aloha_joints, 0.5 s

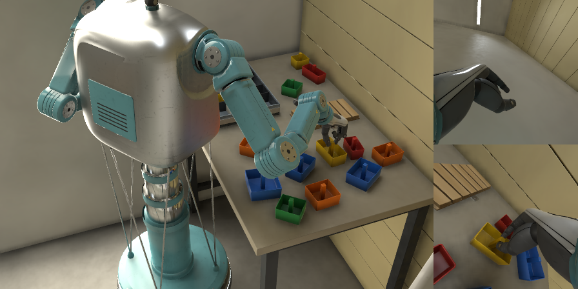R joints -22 45 14 121 20 -68 48, 358 -459 65, 0 0 -100, 86 -52 0, 4, tips 15 33 125, 15 60 126, 6 43 74. L joints -48 -2 12 139 -6 35 17, 305 269 291, 99 -1 -10, -10 0 -99, 11, tips 15 -29 124, 15 -65 125, 6 -44 74. Torso joints 356. Base. Camera -899 -946 1107, 62 48 -62, 59 -81 -3
[-0.833, -0.035, 0.212, 2.430, -0.106, 0.618, 0.302, 0.11, 0.015, -0.029, 0.124, 0.015, -0.065, 0.125, 0.006, -0.044, 0.074, -0.377, 0.791, 0.239, 2.112, 0.341, -1.192, 0.843, 0.04, 0.015, 0.033, 0.125, 0.015, 0.060, 0.126, 0.006, 0.043, 0.074, 0.356, 0.000, 0.000, 0.000]

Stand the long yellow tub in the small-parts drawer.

[-0.833, -0.035, 0.212, 2.430, -0.106, 0.618, 0.303, 0.11, 0.015, -0.029, 0.124, 0.015, -0.065, 0.125, 0.006, -0.044, 0.074, -0.373, 0.782, 0.226, 2.096, 0.329, -1.175, 0.841, 0.00, 0.016, 0.044, 0.121, 0.018, 0.047, 0.122, 0.006, 0.043, 0.071, 0.356, 0.000, 0.000, 0.000]
